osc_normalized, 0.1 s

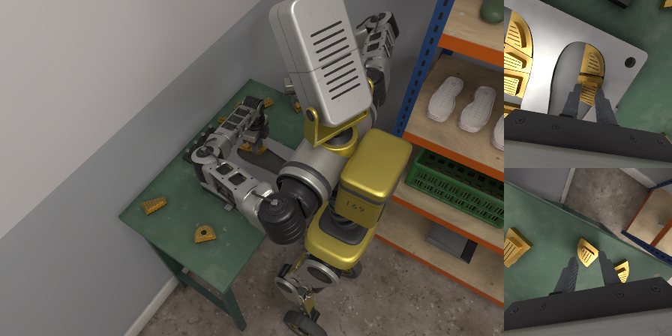R 352 -400 37, 0 0 -100, -80 -60 0, 36. L 371 -131 54, 0 0 -100, 12 -99 0, 25. Base. Camera -154 539 1169, 36 -43 -83, -83 -55 -8

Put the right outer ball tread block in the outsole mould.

[-0.002, 0.000, -0.018, 0.000, 0.000, 0.000, 0.42, 0.001, -0.002, -0.019, 0.000, 0.000, 0.000, 0.66, 0.000, 0.000, 0.000]
